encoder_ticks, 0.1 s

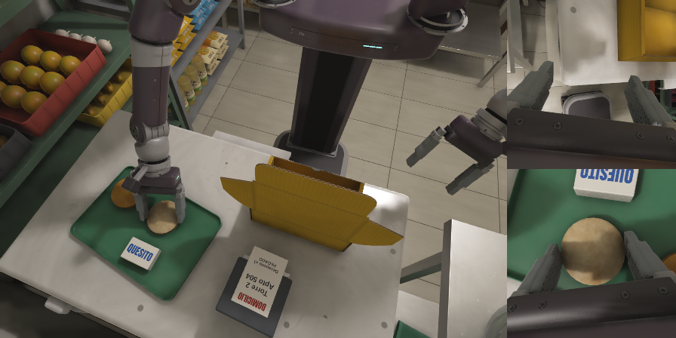R joints 20 61 25 68 101 18 51, 610 -312 25, 55 12 -83, 22 -97 0, 81. L joints 35 18 46 112 101 36 35, 380 258 127, 47 -37 -80, -25 -93 28, 94. Torso joints 811. Base. Camera 770 -11 682, -46 -17 -87, -30 95 -3
2271,2743,2331,2817,3196,2251,2626,81,2449,2249,2573,3321,3198,2453,2445,94,811,0,0,2048

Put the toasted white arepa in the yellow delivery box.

2273,2700,2329,2858,3182,2252,2638,79,2450,2248,2573,3321,3197,2453,2444,94,811,0,0,2048
